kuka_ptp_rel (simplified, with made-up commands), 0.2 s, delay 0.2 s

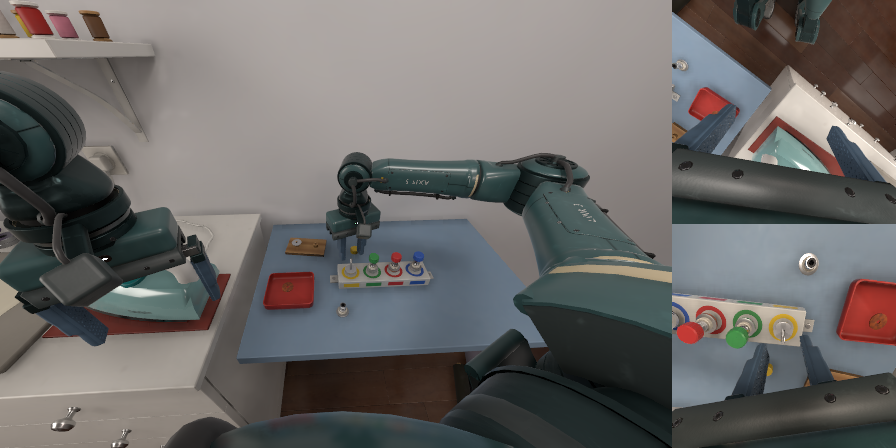R joints 88 58 -90 109 -92 89 -123, 435 -263 107, 0 -1 -100, 10 99 -1, 38. L joints 104 30 -80 116 -71 100 -91, 343 75 247, 0 0 -100, 0 100 0, 110. Torso joints 352. Base. Camera 106 -41 494, 70 -38 -61, -48 -88 0

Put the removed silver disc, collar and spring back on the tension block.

R: PTP_REL {A1 -1.87, A2 -0.67, A3 -0.75, A4 6.01, A5 -2.09, A6 -1.41, A7 6.75}
